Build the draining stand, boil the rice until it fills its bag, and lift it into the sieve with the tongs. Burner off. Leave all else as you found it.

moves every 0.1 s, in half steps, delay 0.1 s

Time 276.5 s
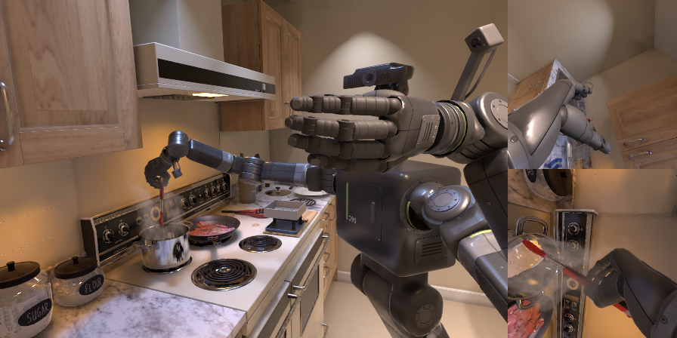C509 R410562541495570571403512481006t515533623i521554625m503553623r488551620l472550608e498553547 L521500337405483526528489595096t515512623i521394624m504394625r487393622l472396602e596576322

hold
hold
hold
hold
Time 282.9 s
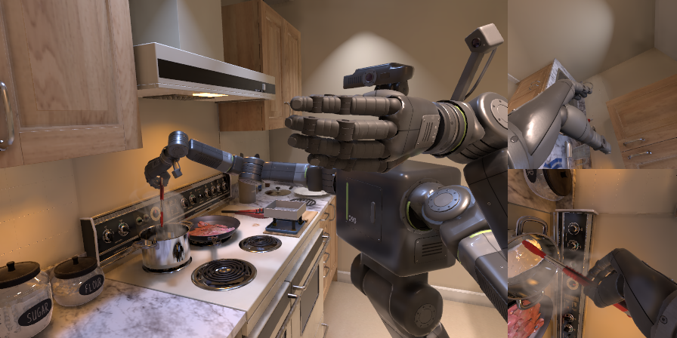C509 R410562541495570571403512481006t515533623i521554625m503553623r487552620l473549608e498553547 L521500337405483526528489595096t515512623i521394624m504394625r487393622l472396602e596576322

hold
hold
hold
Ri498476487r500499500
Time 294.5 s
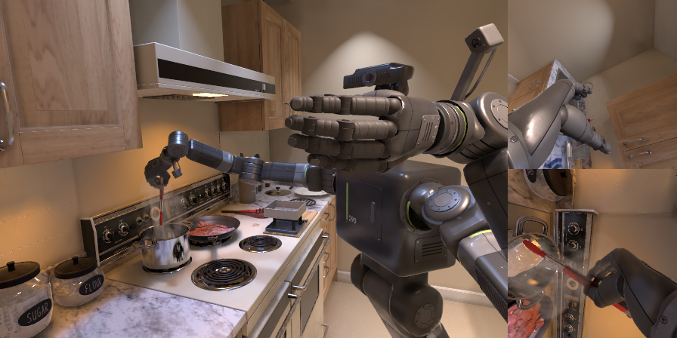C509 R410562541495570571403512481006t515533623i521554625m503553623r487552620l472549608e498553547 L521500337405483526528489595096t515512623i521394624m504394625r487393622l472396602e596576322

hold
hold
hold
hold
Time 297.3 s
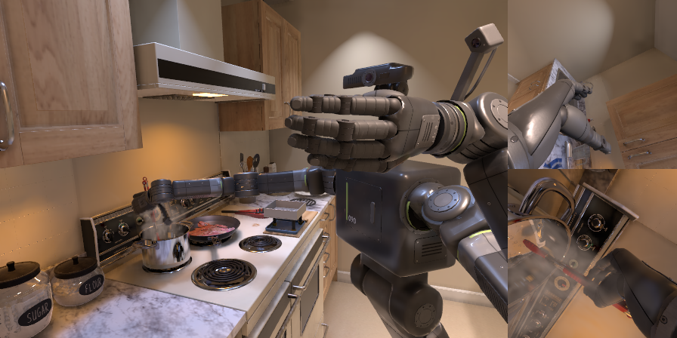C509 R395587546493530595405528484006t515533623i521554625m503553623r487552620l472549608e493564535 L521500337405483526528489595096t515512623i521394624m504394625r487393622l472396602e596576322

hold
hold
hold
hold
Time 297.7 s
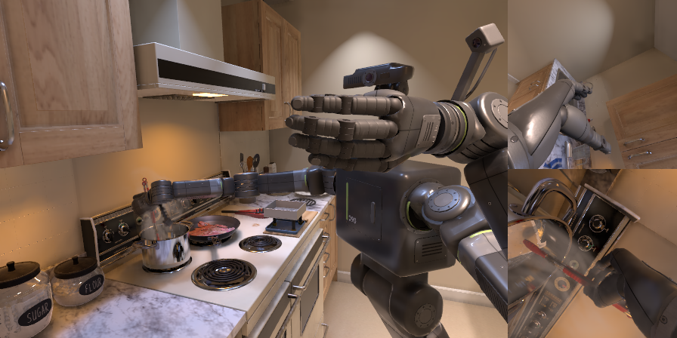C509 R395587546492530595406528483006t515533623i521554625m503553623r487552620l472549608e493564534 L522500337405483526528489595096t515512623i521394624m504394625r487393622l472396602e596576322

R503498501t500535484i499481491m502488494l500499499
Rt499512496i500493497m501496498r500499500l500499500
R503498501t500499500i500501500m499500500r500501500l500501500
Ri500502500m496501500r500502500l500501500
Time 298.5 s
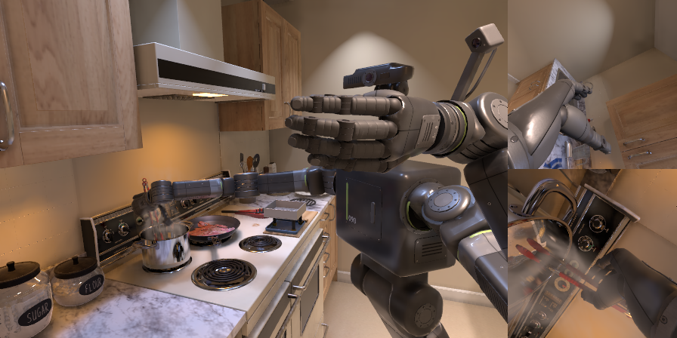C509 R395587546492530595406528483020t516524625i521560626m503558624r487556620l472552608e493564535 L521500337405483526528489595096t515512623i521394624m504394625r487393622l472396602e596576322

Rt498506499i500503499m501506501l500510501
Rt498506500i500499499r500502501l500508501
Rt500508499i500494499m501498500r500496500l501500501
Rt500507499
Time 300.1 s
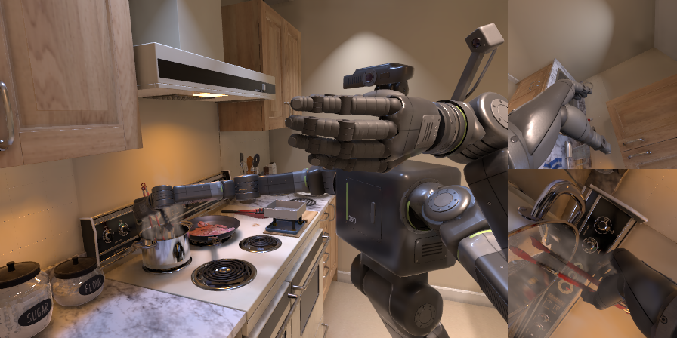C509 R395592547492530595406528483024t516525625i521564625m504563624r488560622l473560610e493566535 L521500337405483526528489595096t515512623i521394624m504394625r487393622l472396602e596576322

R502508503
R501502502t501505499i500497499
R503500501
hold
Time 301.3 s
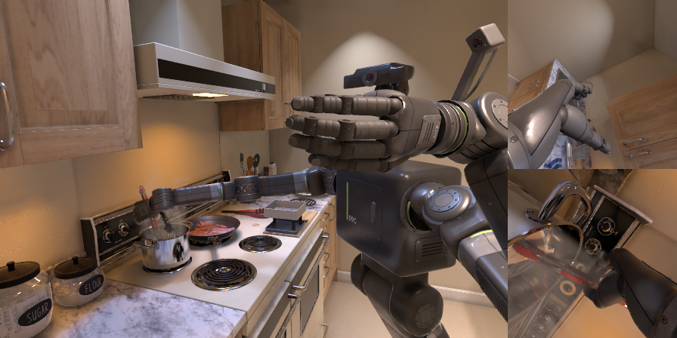C509 R395594548492530595406529483012t517533623i521560625m504560624r488559621l473559610e493567535 L522500336405483526528489595096t515512623i521394624m504394625r487393622l472396602e596576322

Ri498476489l500498499
hold
R501498502
R501486502e499488503
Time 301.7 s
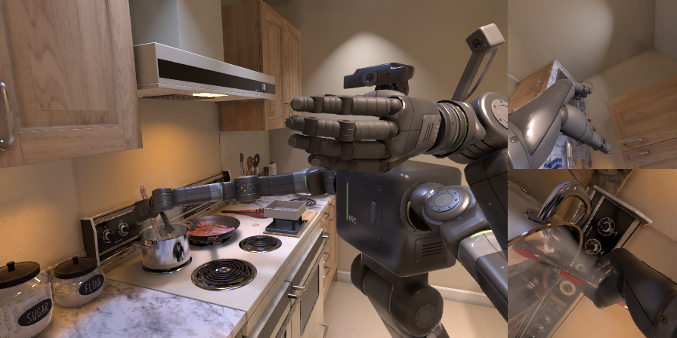C509 R395594548492530595406529483012t517532623i521559624m505559623r488558621l473558609e493567534 L522500336405483526528489595096t515512623i521394624m504394625r487393622l472396602e596576322

R501470502
R502458503
R504452502
R505448501499500503500i499475488m500488494r500496498
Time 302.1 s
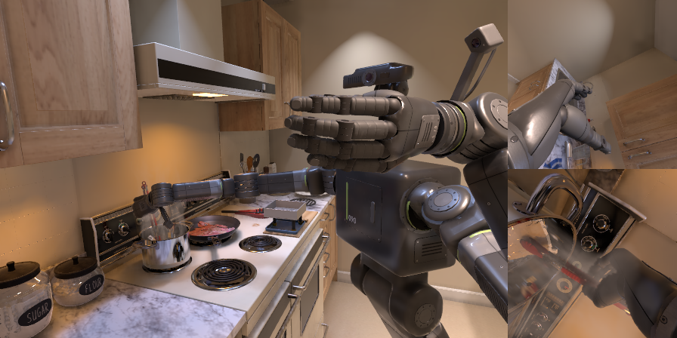C509 R395589548492530595406529483010t519534623i521560625m505558623r488556620l473557609e493564535 L521500337405483526528489595096t515512623i521394624m504394625r487393622l472396602e596576322

R510444501500502504500
R514438501500502504500
R518430499500500507500t502540476i500473487r500498500
R521426499500500507500
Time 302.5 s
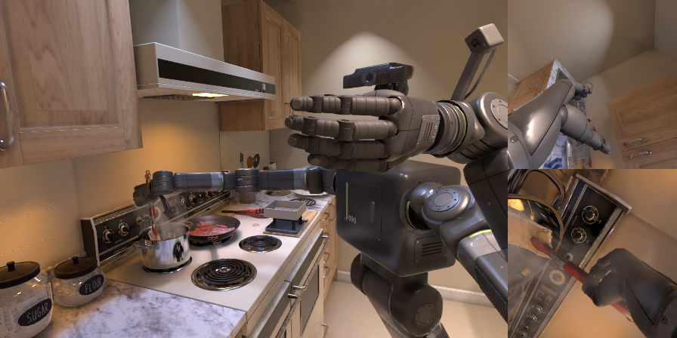C509 R396577548492530595405526484008t521536622i519561625m504557623r488554619l473557609e493561537 L521500337405483526528489595096t515512623i521394624m504394625r487393622l472396602e596576322

R521426499500500507500t500538477i500472486
R522426498497500507500
R523424500498500508500t498538478r500498499e505472516
R523426500500500507500e506466513
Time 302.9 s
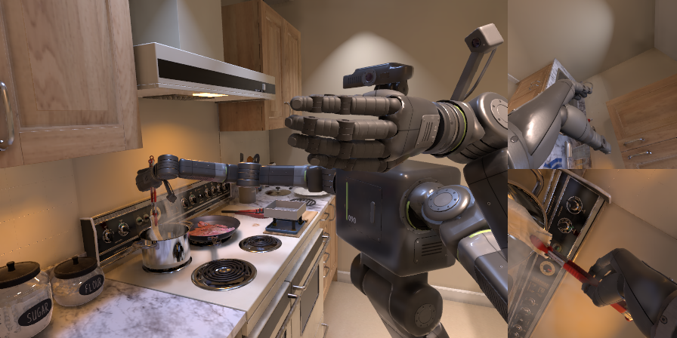C509 R400563548490531595404521483008t522536622i521561625m504557623r488554620l473557608e495556541 L521500337405483526528489595096t515512623i521394624m504394625r487393622l472396602e596576322

R521426499500502507500
R522428498500502507500
R522428498500500507500
R518440499499500505500t497538477
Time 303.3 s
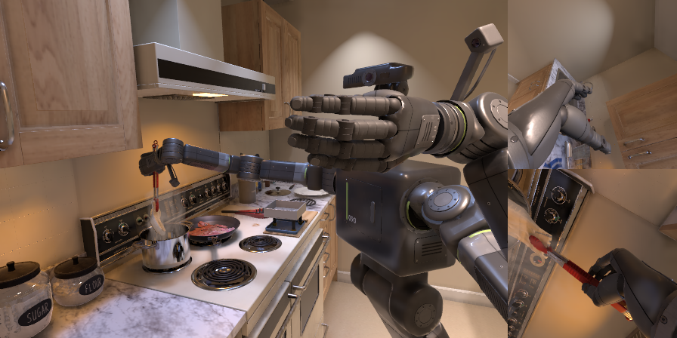C509 R404548548489530595403516484008t521536622i521561625m504557623r488554619l473557608e496550544 L521500337405483526528489595096t515512623i521394624m504394625r487393622l472396602e596576322

R514454501
R509474499499500503500
hold
Rt497538478m501488494
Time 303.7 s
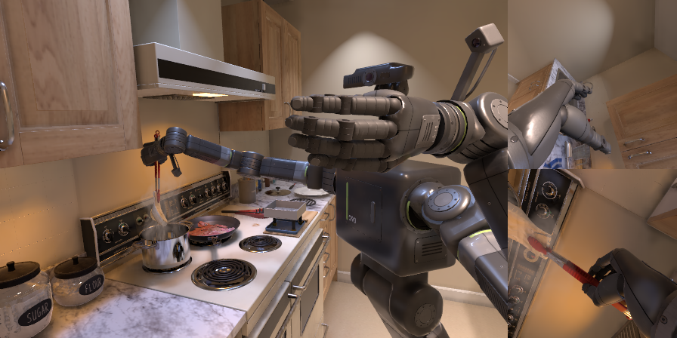C509 R406541547488530595402514483008t520536622i521561625m504557623r488554620l473557608e497547544 L521500337405483526528489595096t515512623i521394624m504394625r487393622l472396602e596576322

hold
hold
hold
Rt496538478
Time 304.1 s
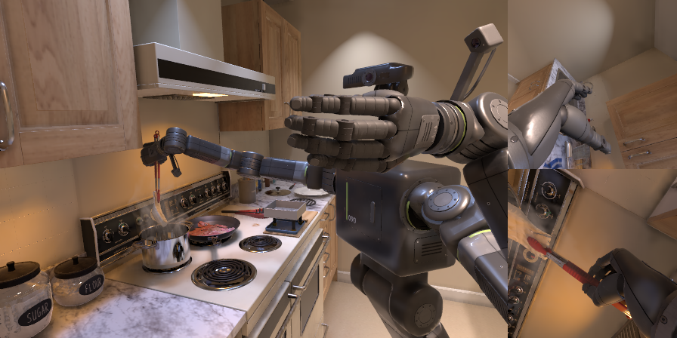C509 R406541547488530595402513483008t520536622i521561625m503557623r488554620l473557608e497547545 L521500337405483526528489595096t515512623i521394624m504394625r487393622l472396602e596576322

hold
hold
hold
hold
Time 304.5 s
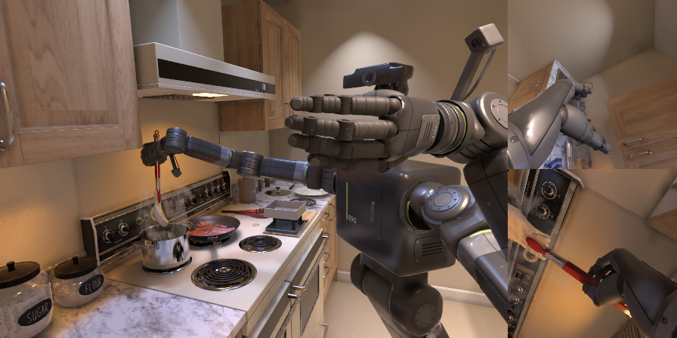C509 R406541547488530595402513483008t519536622i521561625m503557623r487555620l473557608e497547545 L521500337405483526528489595096t515512623i521394624m504394625r487393622l472396602e596576322

Rt495538478
hold
hold
hold
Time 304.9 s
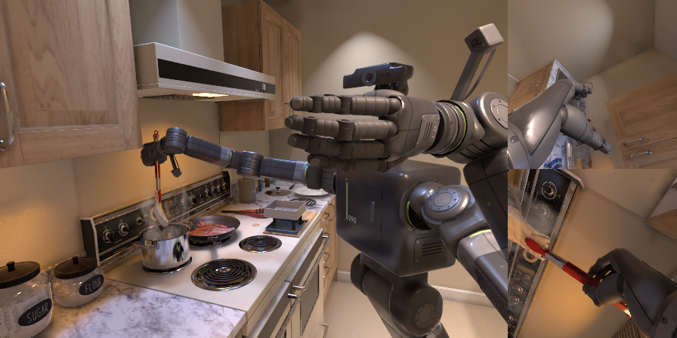C509 R406541547488530595402513483009t519536623i521560625m503558623r487555620l473557608e497547545 L521500337405483526528489595096t515512623i521394624m504394625r487393622l472396602e596576322

hold
hold
hold
hold
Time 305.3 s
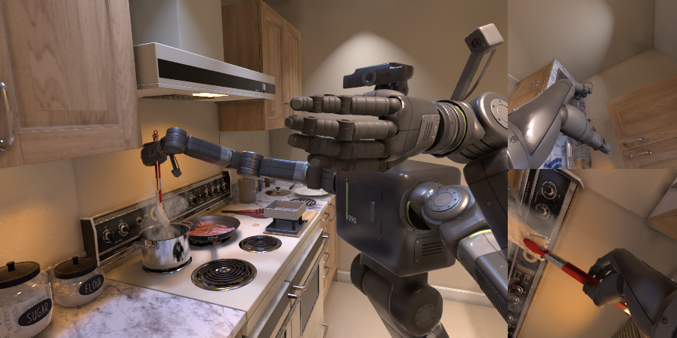C509 R406541547488530595402513483009t518535623i521560625m503558623r487555620l473557608e497547545 L521500337405483526528489595096t515512623i521394624m504394625r487393622l472396602e596576322

hold
hold
hold
R516496511500502500500t495538478m502487493r501496499
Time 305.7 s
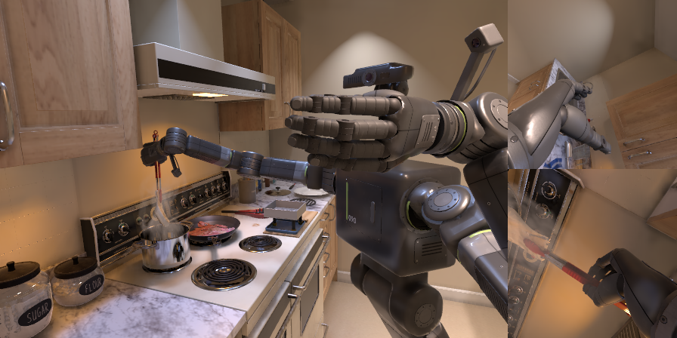C509 R406541547488530595402513483009t518535623i521560625m503558623r487555620l473557608e497547545 L521500337405483526528489595096t515512623i521394624m504394625r487393622l472396602e596576322

R532496522501506502500
R554498540502510503500
R570498549505512504500
R578496556506514506500
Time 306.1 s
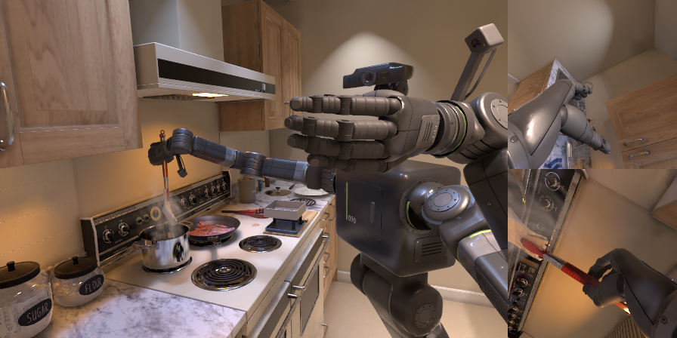C509 R414541553492529595401512488009t518535623i521560625m506558624r488556621l473557608e499548550 L521500337405483526528489595096t515512623i521394624m504394625r487393622l472396602e596576322

R581496556506516506500t495538478i498474487r501494498
R581498556506516506500
R581498556505516504500e552502555
R581496556505516504500
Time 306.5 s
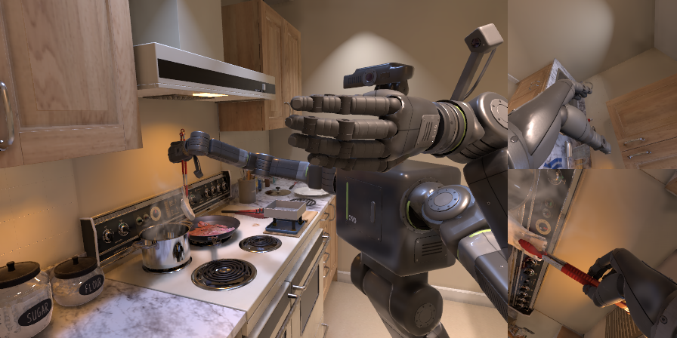C509 R430541565500524597400508498009t518535623i522559625m506558624r488556621l473557609e509551562 L521500337405483526528489595096t515512623i521394624m504394625r487393622l472396602e596576322

R581496556505516504500
R581496556506516506500
R582498558506516506500
R581496556505514504500
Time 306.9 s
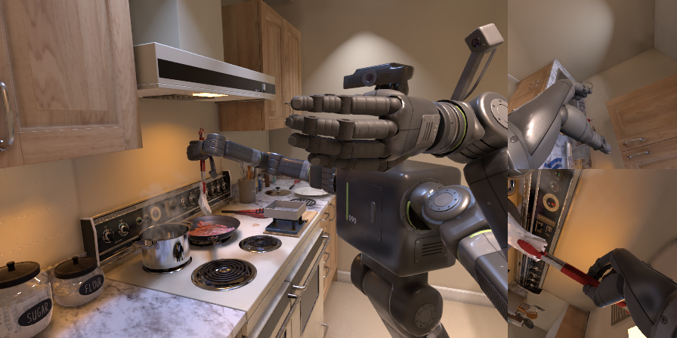C509 R447541577510521597401504509009t518534623i522559625m506558623r488556621l473557609e520552573 L522500337405483526528489595096t515512623i521394624m504394625r487393622l472396602e596576322

R582498553504514502500
R581496552502514503500
R581496552502514503500i498476488m499486492r501493497l501499500
R582496551501514502500
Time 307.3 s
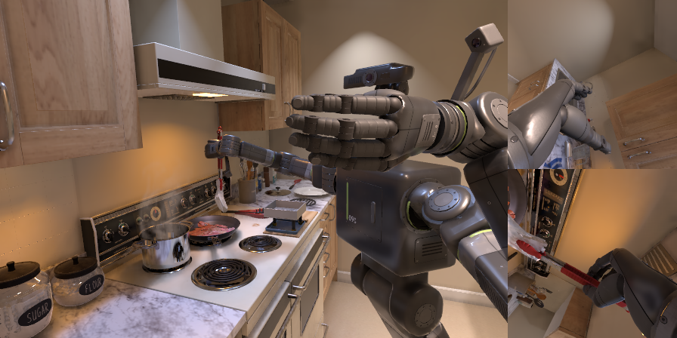C509 R464541588519519596402501519009t517534623i522559625m506558623r488556621l473557609e534553581 L522500337405483526528489595096t515512623i521394624m504394625r487393622l472396602e596576322

R584496550501514502500
R583496548501512502500i499475487
R583496548498512501500e578506521
R585496547497512499500e578510516
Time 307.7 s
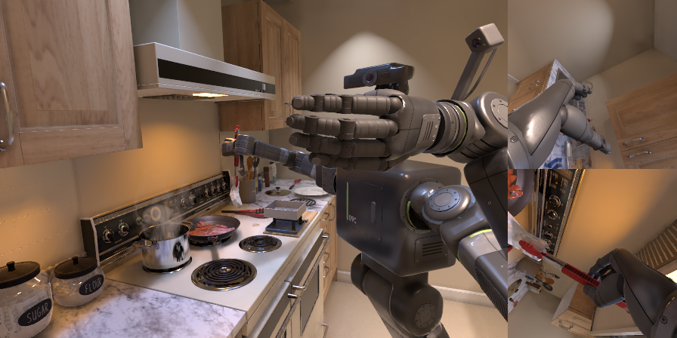C509 R481541599527518595404500527009t517534623i522559624m505558623r488556621l474556609e550553587 L522500337405483526528489595096t515512623i521394624m504394625r487393622l472396602e596576322

R585496544497512499500i497478489m500487493e579512511
R586496541496510498500e581510507
R586496541493510497500t497541477i497480490r500493497e581512502
R586494541493510497500e581512498
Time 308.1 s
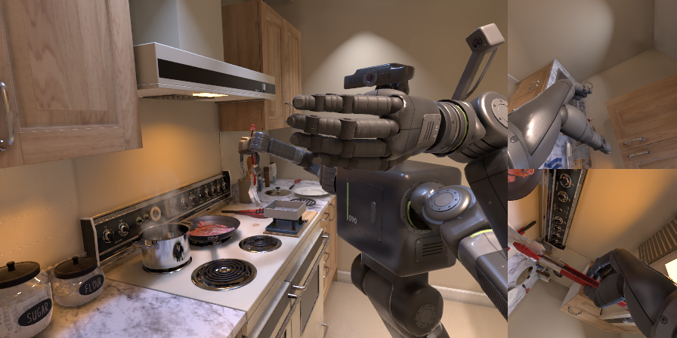C509 R499541609534520592406502534009t516533623i523557624m506557623r489556621l474557609e566555589 L522500337405483526528489595096t515512623i521394624m504394625r487393622l472396602e596576322

R585494540493508497500i498478489e577514493
R586496537491508496500t499540478i502475488l499500500e574522490
R585496535490508495500
R587494536490508495500t500540478i499477489
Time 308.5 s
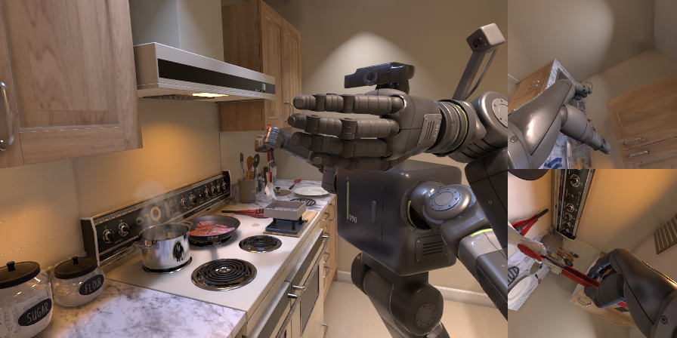C509 R518540617540525588408506540009t515533623i521557624m506557623r488556621l473556609e583558588 L522500337405483526528489595096t515512623i521394624m504394625r487393622l472396602e596576322

R586494534491508496500
R585494535491508496500
R579496534492508495500t500541477i499479489e555518478
R560496526493506497500e539518483
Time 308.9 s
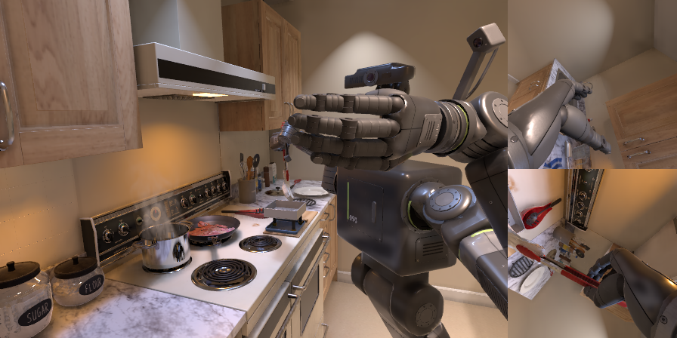C509 R536540625546529584411512544009t515533623i521557624m506557623r488556621l473557609e597562584 L522500337405483526528489595096t515512623i521394624m504394625r487393622l472396602e596576322

R540496516496504498500e528512488
R518496506t501541478i500477489e515504493
Re503502498
hold
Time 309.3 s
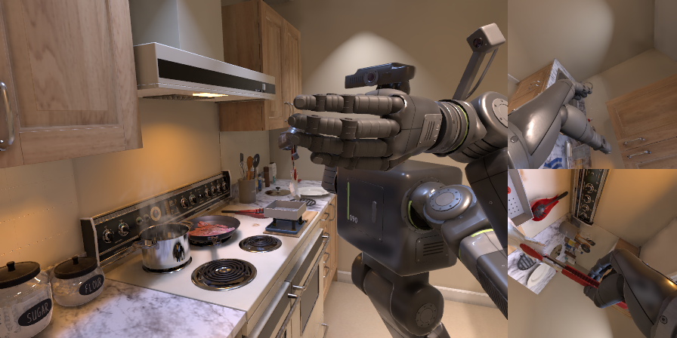C509 R544540629548531582412514546009t515533623i521558624m506557623r488555620l473556609e603564581 L522500337405483526528489595096t515512623i521394624m504394625r487393622l472396602e596576322

Rt501541477i498479490m499488494l500501500
hold
hold
Ri497481491l500499500
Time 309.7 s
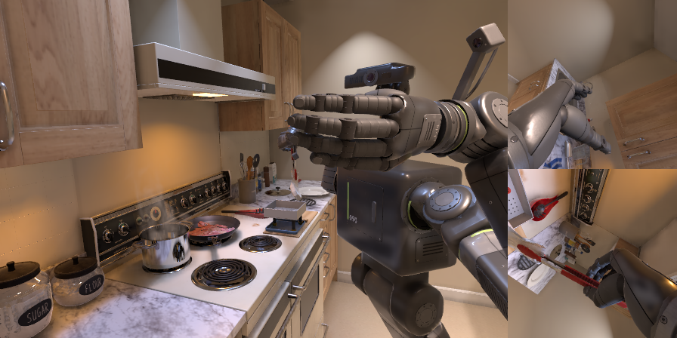C509 R544540629548531582412514546009t515533623i523557624m505557623r488556620l473557609e603565581 L522500337405483526528489595096t515512623i521394624m504394625r487393622l472396602e596576322

R495496496
R494496494
R494496494499500498500t503542476i492486493m500489494
hold
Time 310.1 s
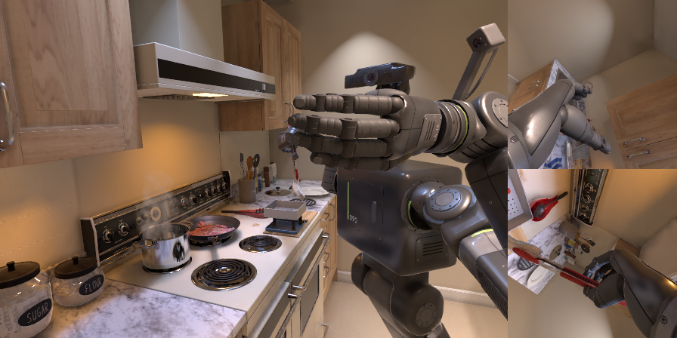C509 R543540628548530582412514546009t515532623i529556624m505556623r488556621l473557609e602564582 L522500337405483526528489595096t515512623i521394624m504394625r487393622l472396602e596576322

Ri493484492l501500500
R499498498t503540478i497476489m500489495l500501500
Rt502538479i498472487
hold
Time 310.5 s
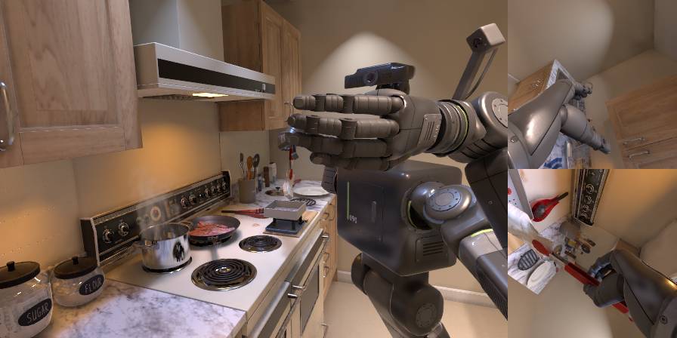C509 R543540628548531582412515546009t517536622i522562625m504558623r488554620l473557609e602564582 L522500337405483526528489595096t515512623i521394624m504394625r487393622l472396602e596576322

Rl500499500
hold
hold
hold
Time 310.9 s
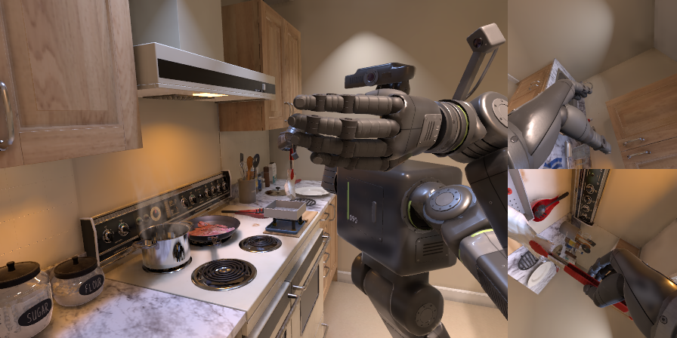C509 R543540628548531582412515546009t517535623i521561625m503557623r488554620l473556609e602564582 L522500337405483526528489595096t515512623i521394624m504394625r487393622l472396602e596576322

hold
hold
hold
hold
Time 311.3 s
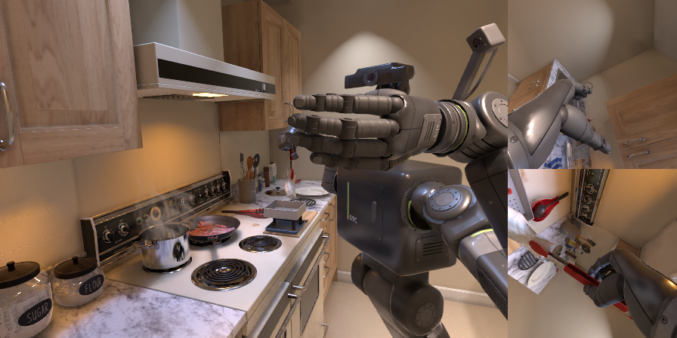C509 R543540628548531582412515546009t517535623i521561625m503557623r488554620l473556609e602564582 L522500337405483526528489595096t515512623i521394624m504394625r487393622l472396602e596576322

hold
hold
hold
hold
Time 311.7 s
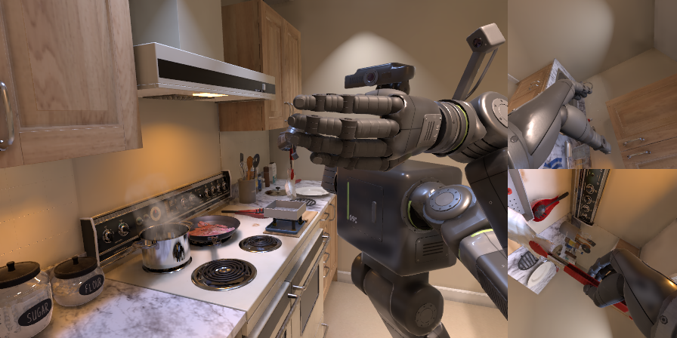C509 R543540628548531582412515546009t517535623i521561625m503557623r488554620l473556609e602564582 L522500337405483526528489595096t515512623i521394624m504394625r487393622l472396602e596576322

hold
hold
hold
hold
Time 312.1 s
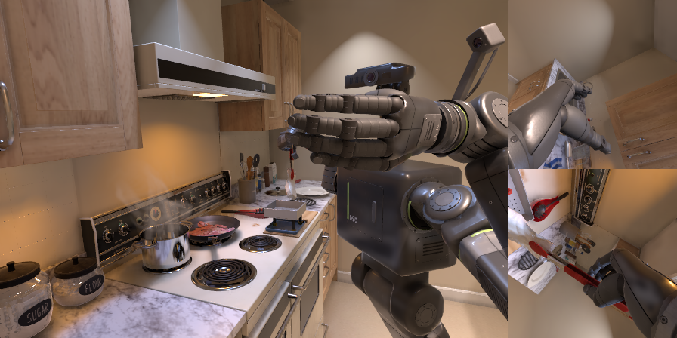C509 R543540628548531582412515546009t517535623i521561625m503557623r488554620l473556609e602564582 L522500337405483526528489595096t515512623i521394624m504394625r487393622l472396602e596576322

hold
hold
hold
R502510503498500501500
